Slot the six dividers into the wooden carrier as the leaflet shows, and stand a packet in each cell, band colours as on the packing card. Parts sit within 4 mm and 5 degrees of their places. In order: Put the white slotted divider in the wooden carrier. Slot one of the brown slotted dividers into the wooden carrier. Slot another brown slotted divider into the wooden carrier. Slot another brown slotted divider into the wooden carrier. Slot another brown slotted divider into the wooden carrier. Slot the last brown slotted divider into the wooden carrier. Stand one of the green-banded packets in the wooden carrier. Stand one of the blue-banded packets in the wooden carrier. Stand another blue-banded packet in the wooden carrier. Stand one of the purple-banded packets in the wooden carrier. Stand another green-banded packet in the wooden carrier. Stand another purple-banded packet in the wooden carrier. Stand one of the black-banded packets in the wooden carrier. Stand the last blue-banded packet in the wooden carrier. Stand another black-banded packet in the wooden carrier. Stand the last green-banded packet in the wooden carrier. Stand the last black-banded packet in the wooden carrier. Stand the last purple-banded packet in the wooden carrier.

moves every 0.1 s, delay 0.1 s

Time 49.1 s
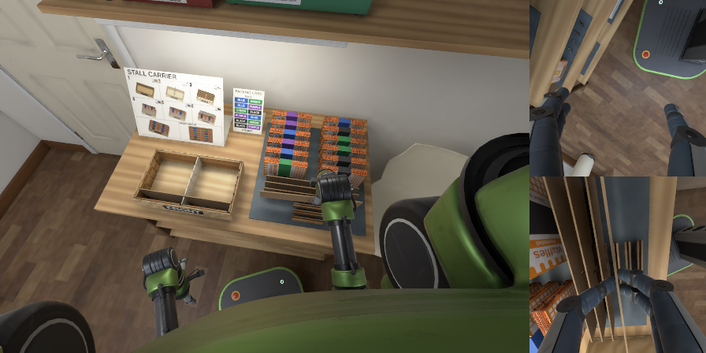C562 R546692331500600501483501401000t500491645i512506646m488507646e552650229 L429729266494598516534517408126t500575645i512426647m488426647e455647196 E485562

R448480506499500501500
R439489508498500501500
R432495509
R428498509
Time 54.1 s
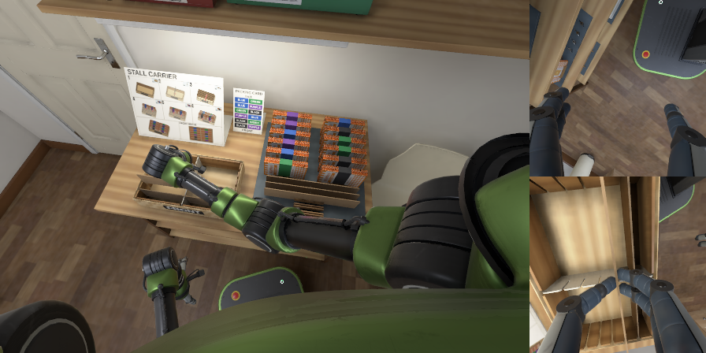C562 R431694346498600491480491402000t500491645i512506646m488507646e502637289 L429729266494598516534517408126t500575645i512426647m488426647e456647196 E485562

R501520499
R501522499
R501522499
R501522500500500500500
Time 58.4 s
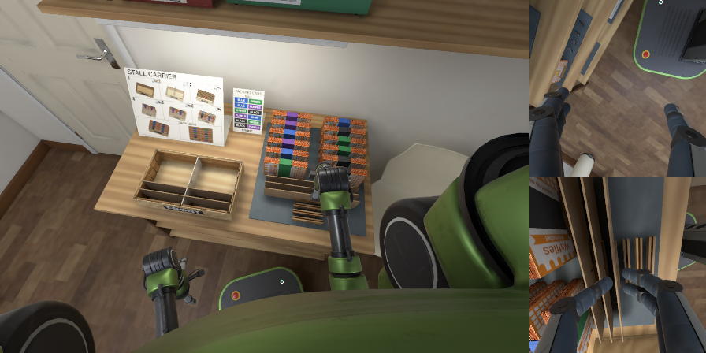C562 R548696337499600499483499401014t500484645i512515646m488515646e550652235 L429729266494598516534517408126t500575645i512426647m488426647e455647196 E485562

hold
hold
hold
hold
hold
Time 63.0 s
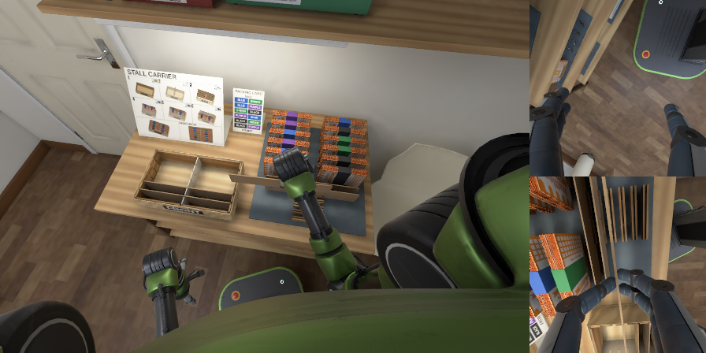C562 R516684343501600498483499401000t500491644i512507646m488507646e552655255 L429729266494598516534517408126t500575645i512426647m488426647e455647196 E485562

R425499510499500501500
R425499509
R425499509498500501500
R425499509
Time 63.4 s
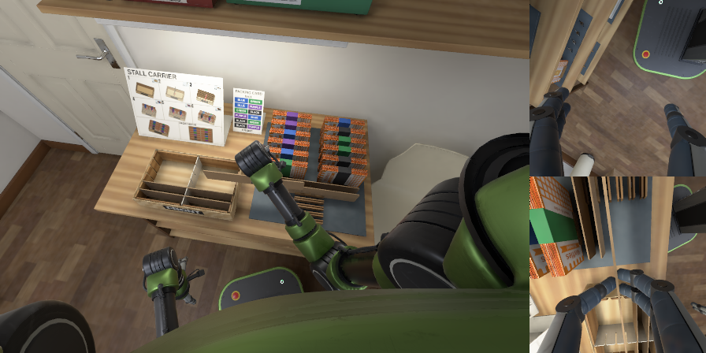C562 R492684347500600497483497402000t500491644i512507646m488507646e542655268 L429729266494598516534517408126t500575645i512426647m488426647e456647196 E485562

R425499510
R425499510499500501500
R425498510499500501500
R426498509499500501500
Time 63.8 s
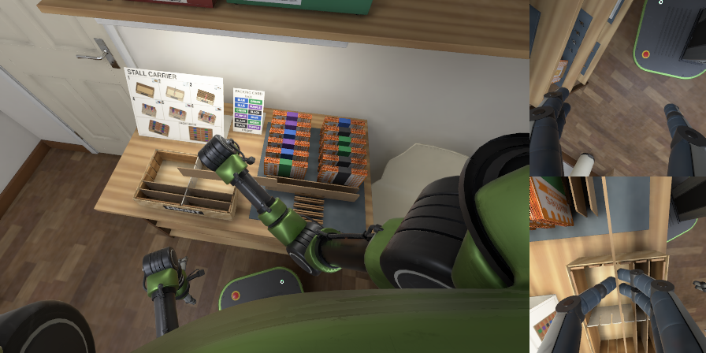C562 R468684350500600495483495402000t500491644i512507646m488507646e527650280 L429729266494598516534517408126t500575645i512426647m488426647e456647196 E485562

R428498509499500501500
R434498508499500501500
R442499507
R455503505
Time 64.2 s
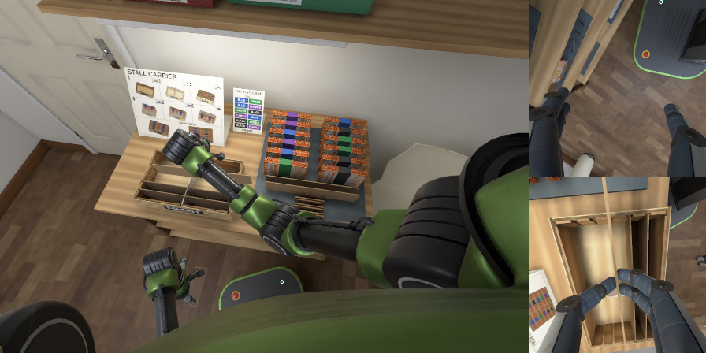C562 R445684353500600494483494402000t500491644i512507646m488507646e510642289 L429729266494598516534517408126t500575645i512426647m488426647e456647195 E485562

R469507503
R483507502500500501500
hold
hold
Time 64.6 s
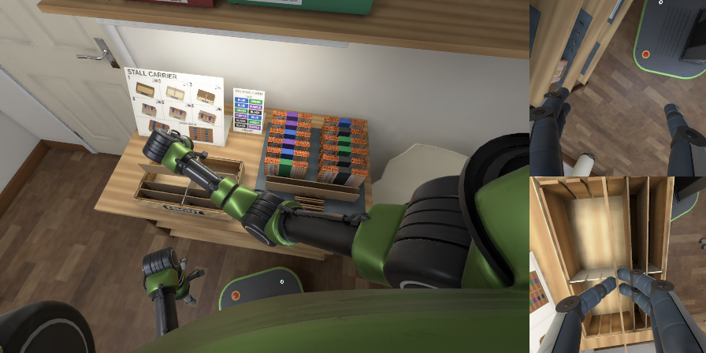C562 R433685355500600493483493402000t500491644i512507646m488507646e501635293 L430730266494598516534517408126t500575645i512426647m488426647e456647195 E485562

R500500499
hold
hold
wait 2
R502499499
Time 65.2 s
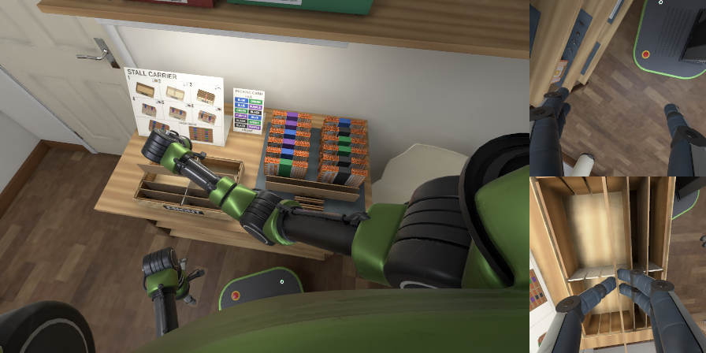C562 R432686355499600493483493402000t500491644i512507646m488507646e501635293 L429729266494598516534517408126t500575645i512426647m488426647e456647195 E485562

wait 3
R501503499499501501500
R501506499499502502500
R501511499
R501513499499501501500
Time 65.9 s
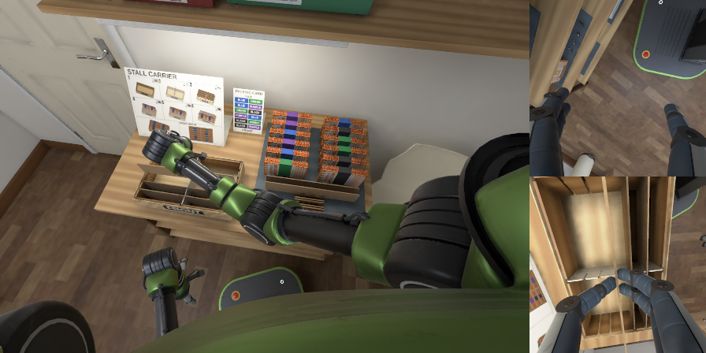C562 R432687355498600493482493402000t500491644i512507646m488507646e501635293 L429729266494598516534517408126t500575645i512426647m488426647e456647196 E485562

R501515499
R501515500
hold
hold
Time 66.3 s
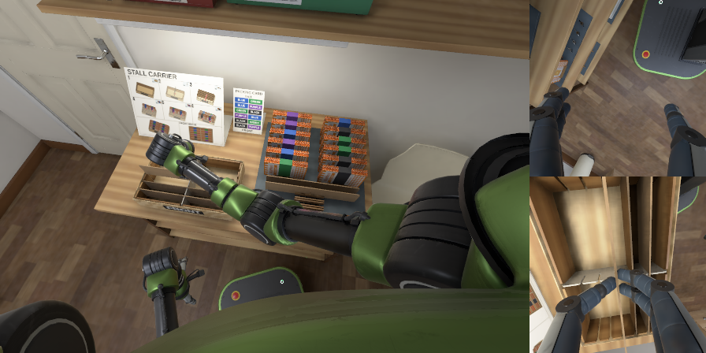C562 R432692355498600492481491402000t500491644i512507646m488507646e501635293 L429729266494598516534517408126t500575645i512426647m488426647e456647195 E485562

hold
R502500499
hold
hold
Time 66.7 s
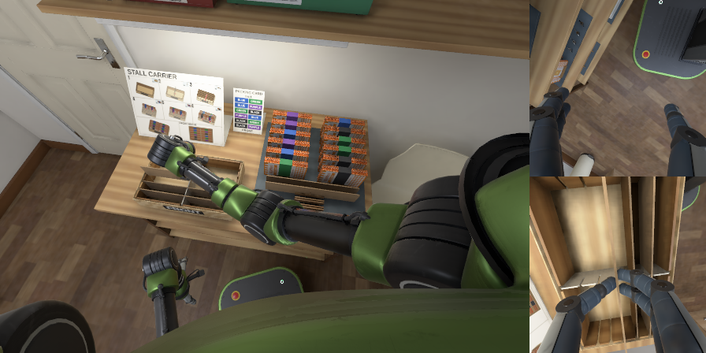C562 R432693355498600492481491402000t500491644i512507646m488507646e501635293 L429729266494598516534517408126t500575645i512426647m488426647e456647195 E485562

R501506499
R500512500
R500518500
R501520499
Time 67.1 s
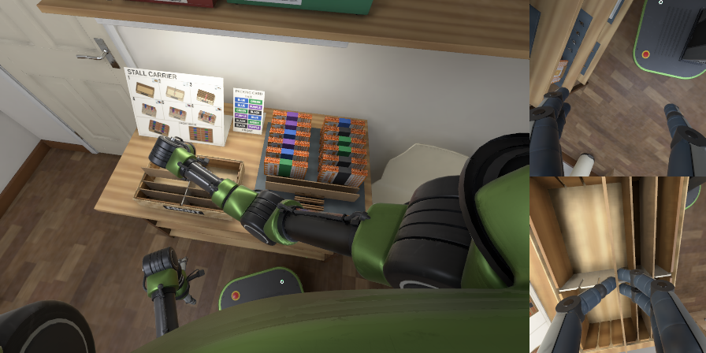C562 R432695355498600492481491402000t500491644i512507646m488507646e501635293 L429729266494598516534517408126t500575645i512426647m488426647e456647196 E485562

R501522499
R501522499
R501522499
R501520499
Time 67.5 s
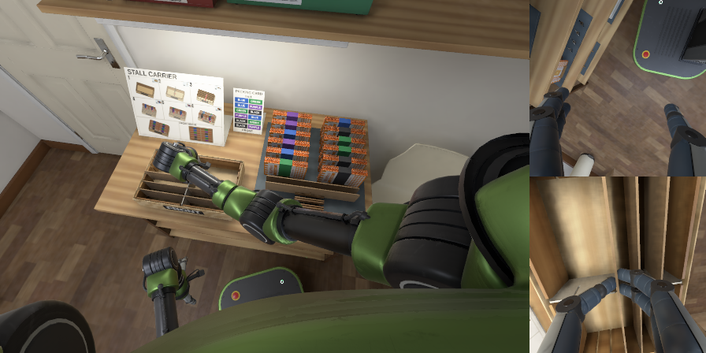C562 R432703355498600492481491402000t500491644i512507646m488507646e501634293 L429729266494598516534517408126t500575645i512426647m488426647e456647195 E485562

R501514499
hold
hold
hold
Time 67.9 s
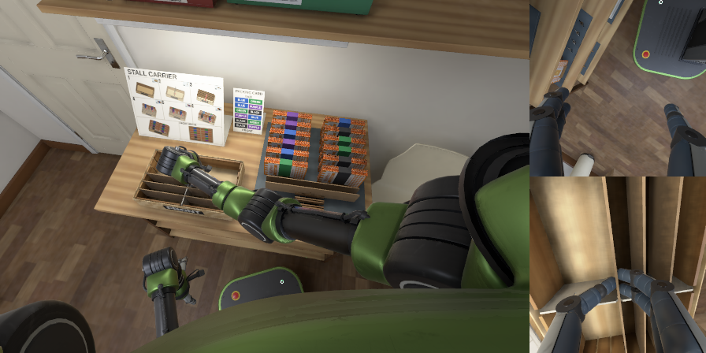C562 R432707355497600492481491402000t500491644i512507646m488507646e500633294 L429729266494598516534517408126t500575645i512426647m488426647e456647196 E485562

hold
Rt500503499i500497499m500497499
Rt500499500i500500501m500499500
R501499500t500498500i500502500m500502500
R501498500t500497500i500503500m500503500
R501493500t500496500i500504500m500504500
R502487499i500504500m500504500
R503477499i500505500m500505500
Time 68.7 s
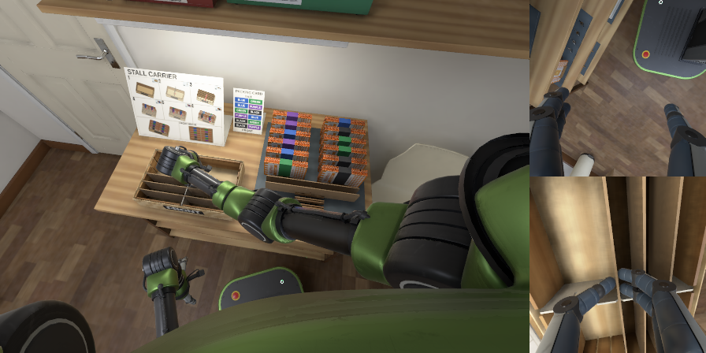C562 R432707355498600492481491402005t500488644i512509646m488510646e500633294 L429729266494598516534517408126t500575645i512426647m488426647e456647195 E485562

R506470499t500498501i500504500
R518470498
R533477496501500500500
R549487495i500501500
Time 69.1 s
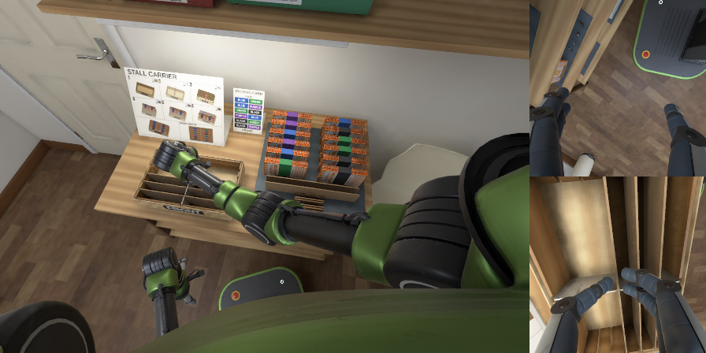C562 R433699355497600492481492402012t500485645i512514646m488514646e502636293 L430729266494598516534517408126t500575645i512426647m488426647e456647195 E485562

R559493494501500499500
R566497494501500499500
R570499493
R571499493501499499500
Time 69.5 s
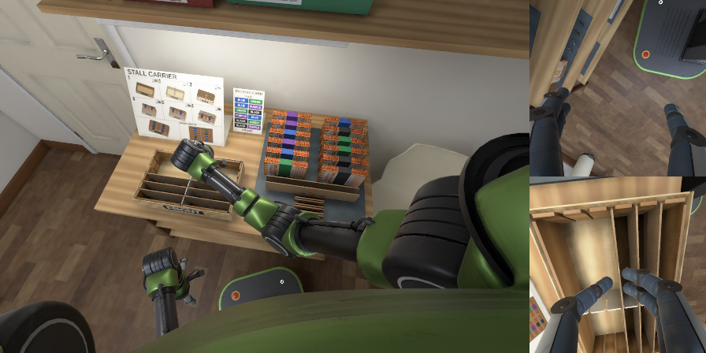C562 R450695354498600493481493402013t500484645i512515646m488514646e516645286 L429729266494598516534517408126t500575645i512426647m488426647e456647195 E485562

R572499493501499499500
R572499493
R573500493502500499500
R573500492
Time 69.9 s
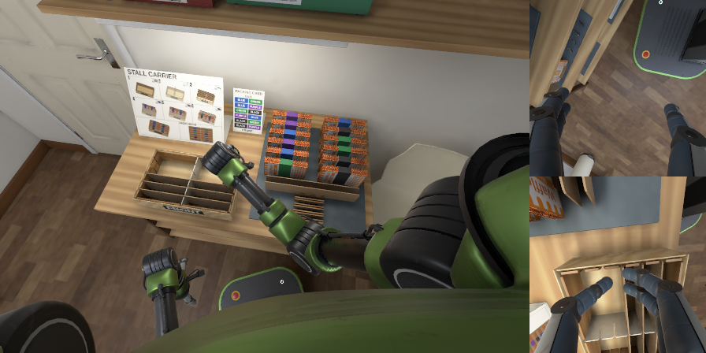C562 R472695352498600494482494402013t500484645i512515646m488514646e531652277 L429729266494598516534517408126t500575645i512426647m488426647e456647196 E485562

R572500492502500499500
R572499492
R572499493
R572500492501499499500
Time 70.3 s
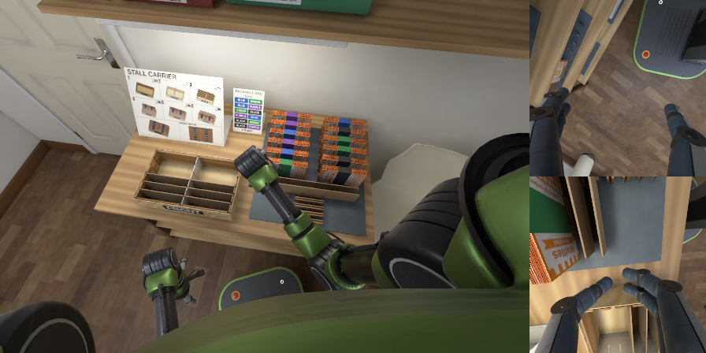C562 R495695349498600496482496402013t500484645i512515646m488514646e544655266 L429729266494598516534517408126t500575645i512426647m488426647e456647196 E485562

R572500493502499499500
R571500493
R571499493502500499500
R570499492
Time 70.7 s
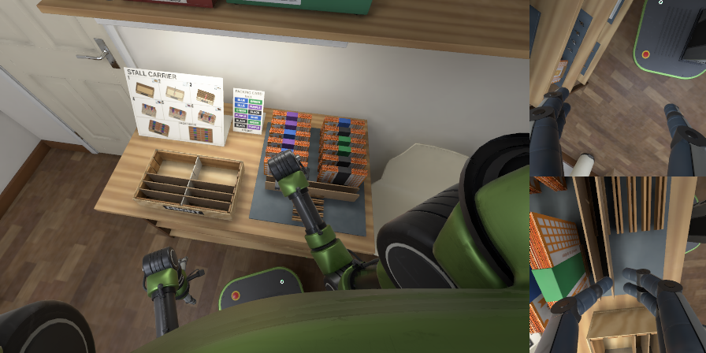C562 R518696347499600497483497402013t500484645i512515646m488514646e551655255 L429729266494598516534517408126t500575645i512426647m488426647e456647196 E485562

R569499492502500499500
R563500493
R556502494
R543506496501500499500
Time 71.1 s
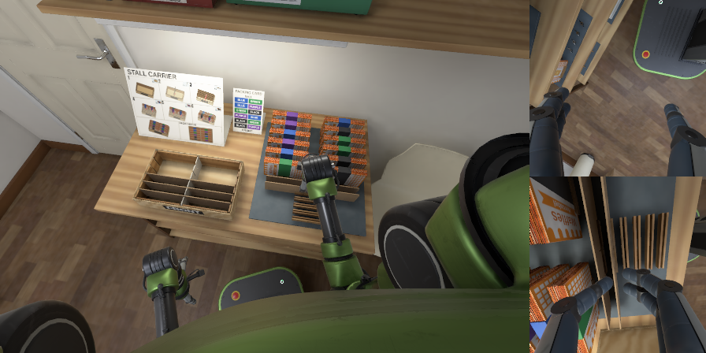C562 R540695345499600499483499401013t500484645i512515646m488514646e551654245 L429729266494598516534517408126t500575645i512426647m488426647e455647196 E485562

R531510497
R518509498
hold
hold
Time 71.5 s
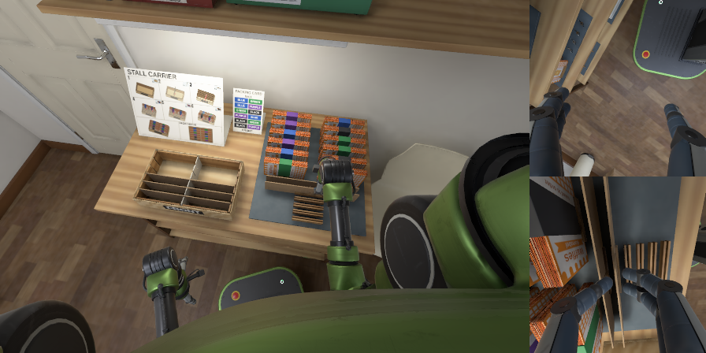C562 R552698344499600499483499401013t500484645i512515646m488514646e549653242 L429729266494598516534517408126t500575645i512426647m488426647e455647196 E485562

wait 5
R499500500
hold
hold
hold
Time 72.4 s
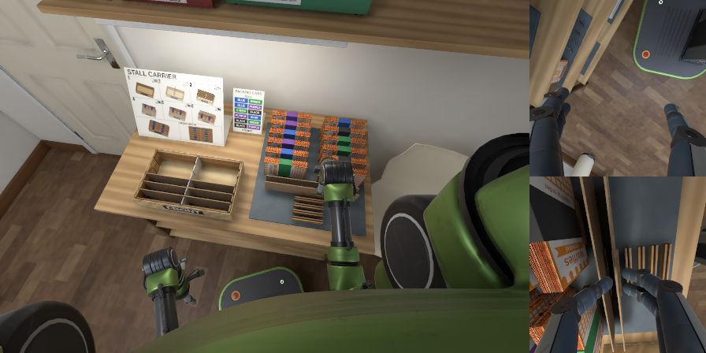C562 R552698344500600500483500401013t500484645i512515646m488514646e549653241 L429729266494598516534517408126t500575645i512426647m488426647e455647196 E485562

R499508500
R499517499
R499523499
R500523499
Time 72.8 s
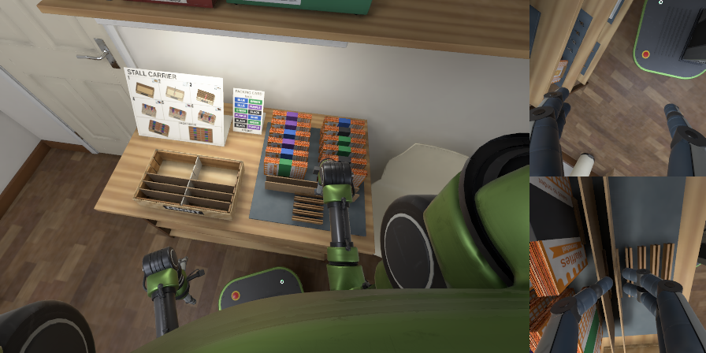C562 R552701344500600500483500401013t500484645i512515646m488514646e549653241 L429729266494598516534517408126t500575645i512426647m488426647e455647196 E485562

R500516500501499500500
hold
hold
R500501499
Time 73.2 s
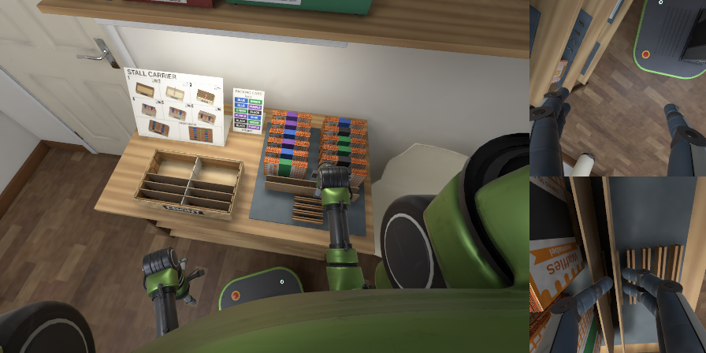C562 R552706344500600500484500401013t500484645i512515646m488514646e549653241 L429729266494598516534517408126t500575645i512426647m488426647e455647196 E485562

hold
hold
Rt500505500i500495500m500496500
hold
Rt500505500
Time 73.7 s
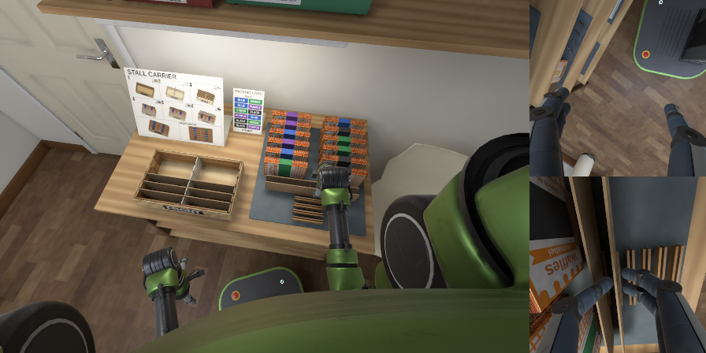C562 R552707344500600500484500401010t500486646i512513647m488513646e549653240 L429729266494598516534517408126t500575645i512426647m488426647e455647196 E485562

Rt500505500i500495500m500496500
Rt500505500i500495500m500496500
Rt500505500i500495500
R500495499t500500499i500500499m500496501
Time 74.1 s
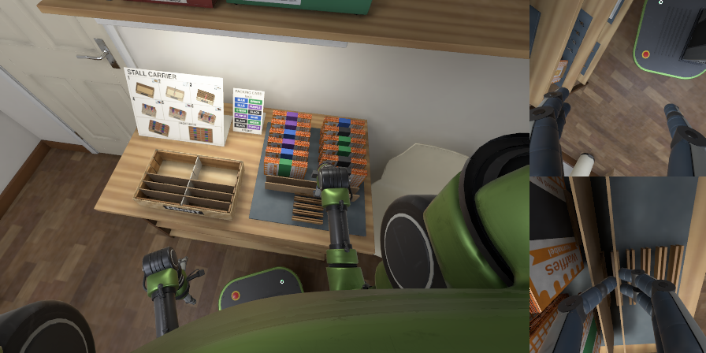C562 R552707344500600500484500401001t500491646i512509647m488509646e549653240 L429729266494598516534517408126t500575645i512426647m488426647e455647196 E485562

R500487499t500503499i500497499m500499500
R499477500t500506497i500495498m500497498
R496469500t500510496i500493497m500495497
R491460501i500493497m500494497
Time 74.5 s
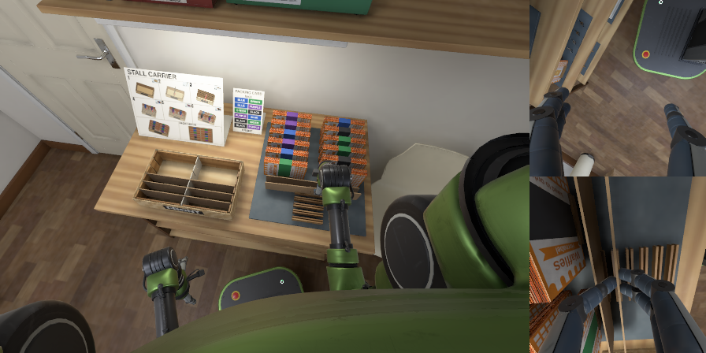C562 R552704344500600500484500401000t500491646i512508647m488508647e549653240 L429729266494598516534517408126t500575645i512426647m488426647e455647196 E485562

R485453502t500509496i500493497
R476454504
R466461505499500500500
R455473507
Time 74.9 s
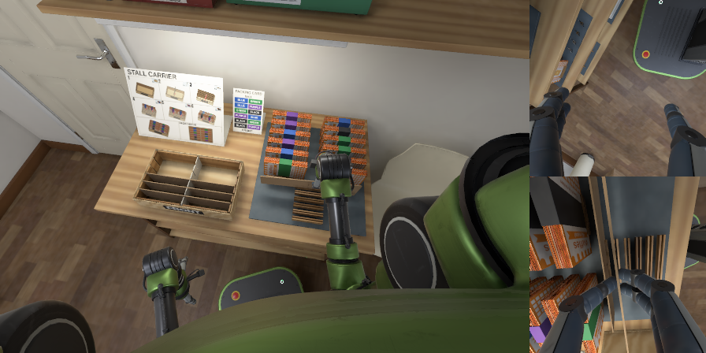C562 R546689345500600501484501401000t500492645i512508647m488508646e550654243 L429729266494598516534517408126t500575645i512426647m488426647e455647196 E485562

R444485509
R436493510498500500500
R430498510
R427498511
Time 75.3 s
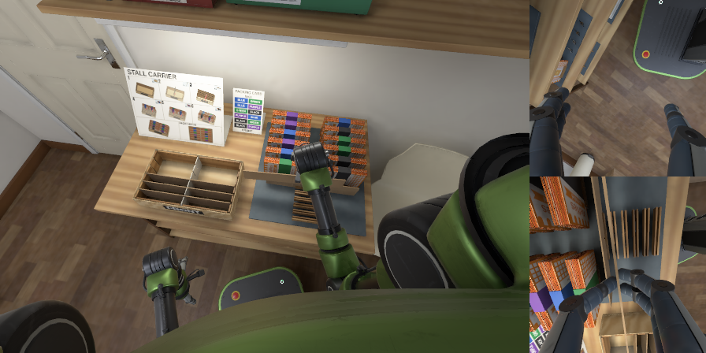C562 R529684348500600499484499401000t500492645i512508647m488508646e551655252 L429729266494598516534517408126t500575645i512426647m488426647e455647196 E485562

R425499511499501501500
R425499511
R425499511499500501500
R425499511498500501500
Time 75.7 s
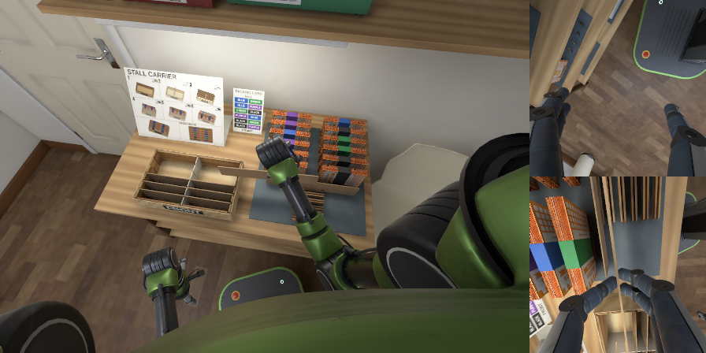C562 R505684352500600498483498401000t500492645i512508647m488509646e546655265 L429729266494598516534517408126t500575645i512426647m488426647e456647196 E485562

R425499511
R425499511
R425499511499500501500
R426498511499500501500
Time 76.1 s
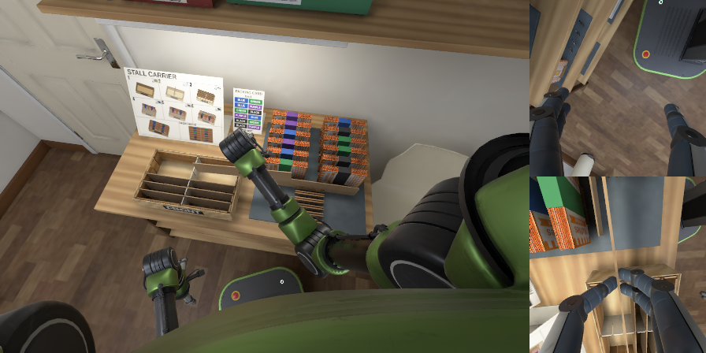C562 R482684356500600496483496402000t500492645i512508647m488509646e535652277 L429729266494598516534517408126t500575645i512426647m488426647e456647196 E485562

R426498510
R426498510499500501500m500493497
R427499510499500501500
R430499510
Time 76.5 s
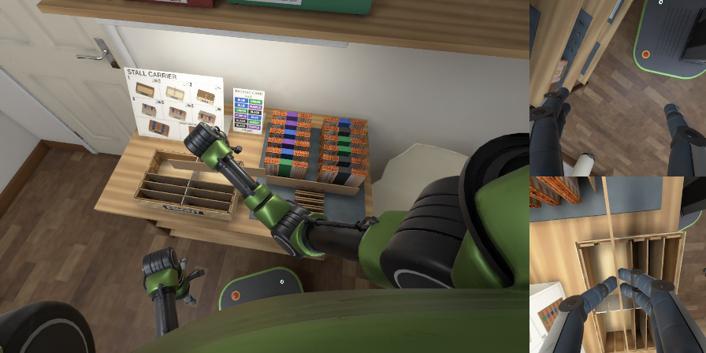C562 R458684360500600495483495402000t500492645i512508647m488508646e519646287 L429729266494598516534517408126t500575645i512426647m488426647e456647196 E485562

R437499509499500501500
R448501507
R462505505
R476507503
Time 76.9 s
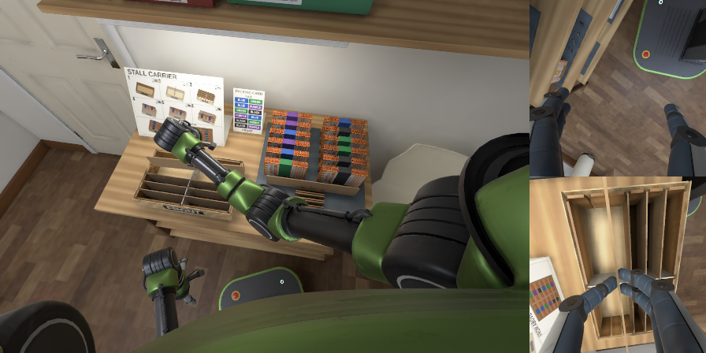C562 R438684363500600493483493402000t500492645i512508647m488508646e504636296 L430730266494598516534517408126t500575645i512426647m488426647e456647195 E485562

hold
R496502500
R500500500500500501500
hold
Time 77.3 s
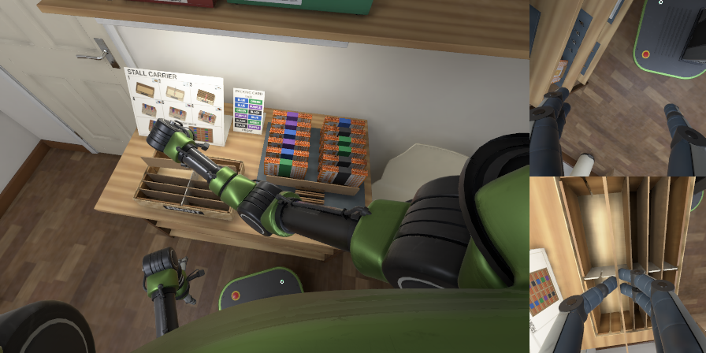C562 R434686364500600493483493402000t500492645i512508647m488508646e500631298 L430729266494598516534517408126t500575645i512426647m488426647e456647195 E485562

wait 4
R502499499
hold
hold
hold
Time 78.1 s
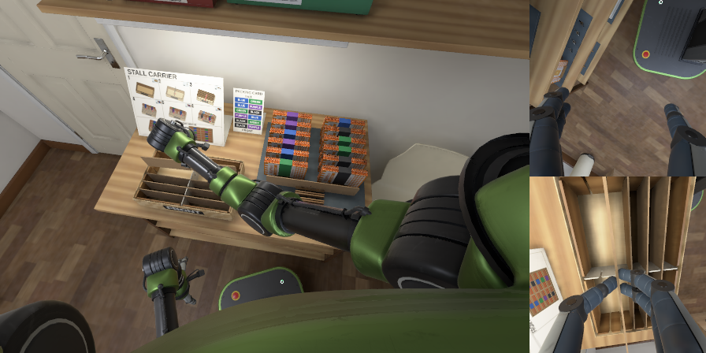C562 R434686364499600493483493402000t500492645i512508647m488508646e500632298 L429729266494598516534517408126t500575645i512426647m488426647e456647195 E485562

R501501500500501501500
R501503500500502502500
R502506500500502502500
R502509500500502502500
R502511500
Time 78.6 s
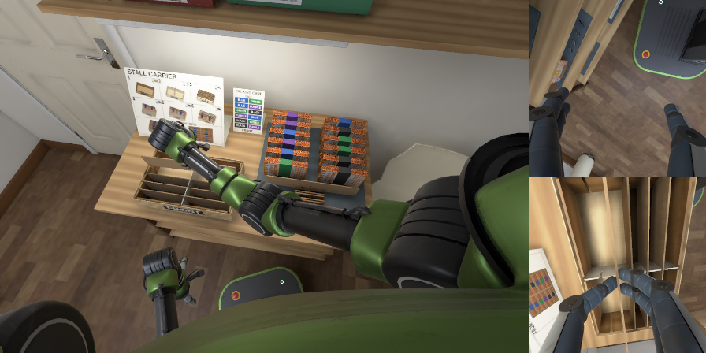C562 R434687364498600493482493402000t500492645i512508647m488508646e500632298 L430729266494598516534517408126t500575645i512426647m488426647e456647195 E485562

R501512500
R501512499
R501511499
R501508499
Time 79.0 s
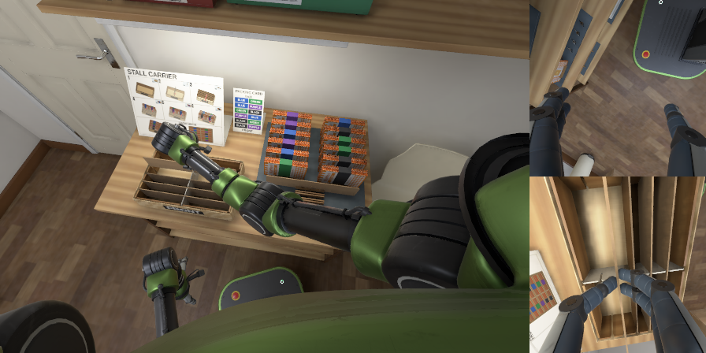C562 R434691364497600493481492402000t500492645i512508647m488508646e500632298 L429729266494598516534517408126t500575645i512426647m488426647e456647195 E485562

Rt500508497m500492497
hold
hold
hold
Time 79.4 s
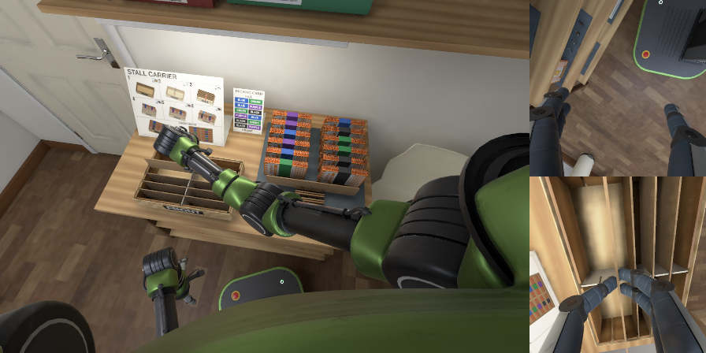C562 R434693364497600493481493402000t500492646i512508647m488508646e500632298 L429729266494598516534517408126t500575645i512426647m488426647e456647195 E485562

R501506499
R500512499
R500518499
R500520500
R501522499
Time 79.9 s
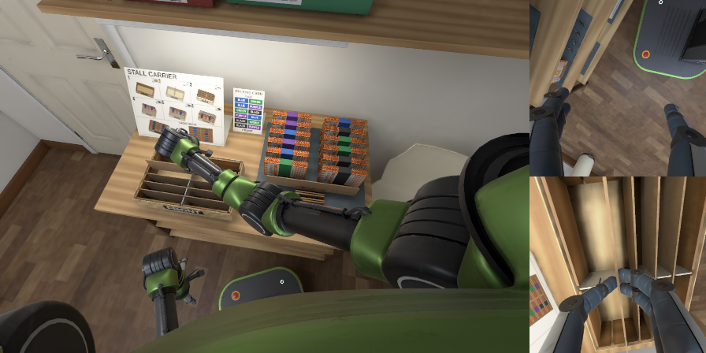C562 R434696364497600493481493402000t500492646i512508647m488508646e500632298 L429729266494598516534517408126t500575645i512426647m488426647e456647195 E485562

R501522499
R502522499
R501520499
R501514500
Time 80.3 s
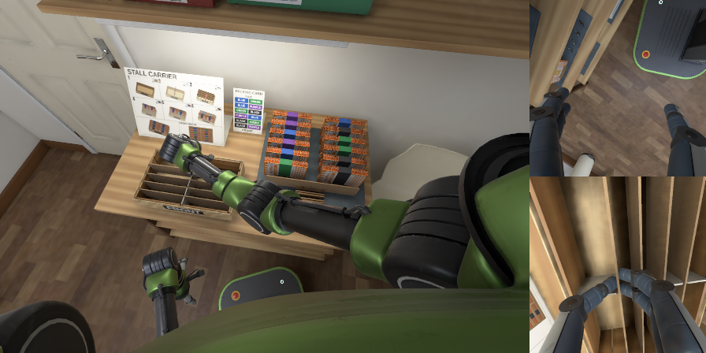C562 R434704364497600493481492402000t500492646i512508647m488508646e499630299 L429729266494598516534517408126t500575645i512426647m488426647e456647195 E485562

hold
hold
hold
hold
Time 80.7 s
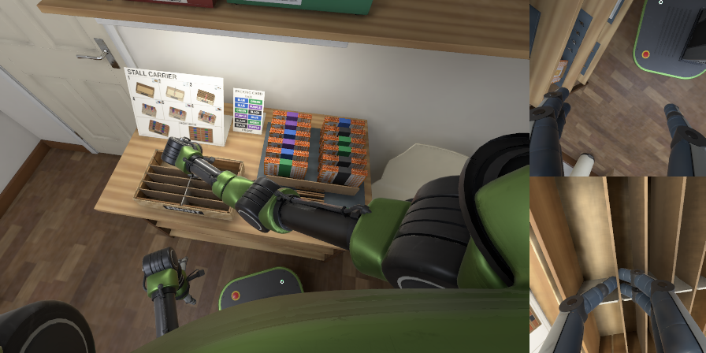C562 R433707365496600493481493402000t500492646i512508647m488508646e498630300 L429729266494598516534517408126t500575645i512426647m488426647e456647196 E485562

Rt500506497i500495498m500494497
Rt500502499i500498499m500498499
R502500499t500499500i500501500m500501500
R502498499t500498500i500502500m500502500
R502494499t500496500i500503500m500503500
R502487498t500496500i500504500m500504500
R503476498t500493500i500505500m500506500
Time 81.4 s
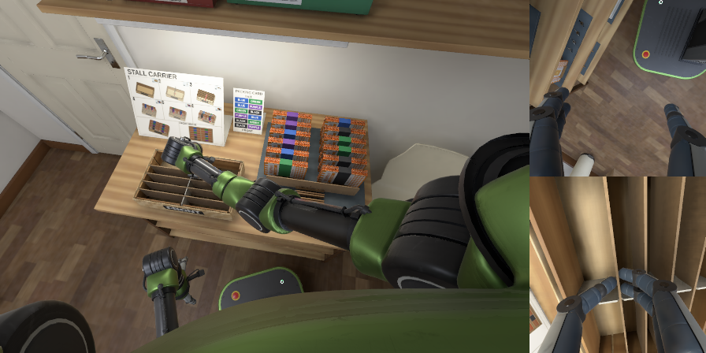C562 R434706364497600493481493402004t500489646i512510647m488511646e499630299 L429729266494598516534517408126t500575645i512426647m488426647e456647195 E485562

R508468498t500495500m500504500
R522470497501500500500m500502500
R538478495
R553488494
